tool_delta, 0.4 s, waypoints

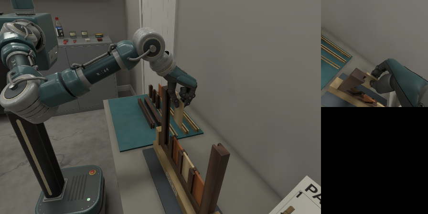R 66 297 531, 0 100 0, 94 -1 33, 2, tips 15 39 124, 23 56 126, 7 55 125, -10 42 56, -22 42 51. Base. Camera 571, 1 51 86, 100 -1 0

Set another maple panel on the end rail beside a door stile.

R494474517500500501498t501512496i499495498m499495498r500500501l500500500 B500500500
